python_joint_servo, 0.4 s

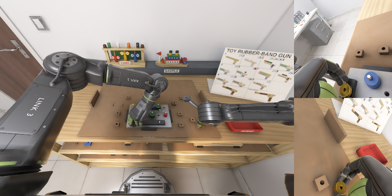R joints 100 58 -116 138 56 -102 137, 361 -286 27, -1 0 -100, 56 -83 0, 20, tips 16 29 124, 24 64 125, 6 64 125, -10 43 56, -22 42 51. L joints 102 5 -111 88 -59 104 31, 369 45 53, 1 2 -100, 67 -74 0, 32, tips 15 -24 124, 24 -70 126, 6 -70 126, -10 -40 66, -22 -39 59. Torso joints 363. Base. Head 0 46. Camera 103 -2 493, 69 0 -72, 0 -100 0
right.servo_j([1.747, 1.015, -2.020, 2.409, 0.971, -1.780, 2.389])
right.gripper.move(0.020)
right.move_thumb(0.016, 0.029, 0.124)
right.move_index(0.024, 0.064, 0.125)
right.move_middle(0.006, 0.064, 0.125)
right.move_ring(-0.010, 0.043, 0.056)
right.move_little(-0.022, 0.042, 0.051)
left.servo_j([1.782, 0.079, -1.936, 1.543, -1.026, 1.808, 0.536])
left.gripper.move(0.032)
left.move_thumb(0.015, -0.024, 0.124)
left.move_index(0.024, -0.070, 0.126)
left.move_middle(0.006, -0.070, 0.126)
left.move_ring(-0.010, -0.040, 0.066)
left.move_little(-0.022, -0.039, 0.059)
torso.move(0.363)
base.move(0.000, 0.000, 0.000)
head.move(0.002, 0.802)

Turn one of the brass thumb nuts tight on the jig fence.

right.servo_j([1.748, 1.017, -2.021, 2.410, 0.971, -1.780, 2.389])
right.gripper.move(0.005)
right.move_thumb(0.016, 0.042, 0.121)
right.move_index(0.023, 0.059, 0.124)
right.move_middle(0.006, 0.057, 0.122)
left.servo_j([1.769, 0.267, -1.947, 1.530, -0.776, 1.531, 1.118])
left.move_little(-0.021, -0.039, 0.058)
